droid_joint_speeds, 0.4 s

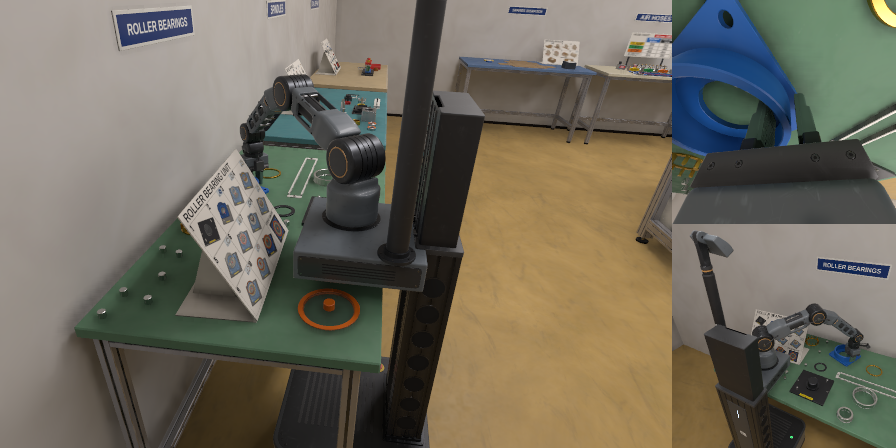R joints 47 64 66 0 50 -2, 456 -419 35, 0 0 -100, -70 -71 -1, 26. Torso joints 585. Base. Camera 8 1005 677, 8 -87 -49, -99 -12 5

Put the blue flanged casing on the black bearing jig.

[0.00, 0.00, 0.00, 0.00, 0.00, 0.00, 1.00, 0.000, 0.000, 0.000, 0.000]
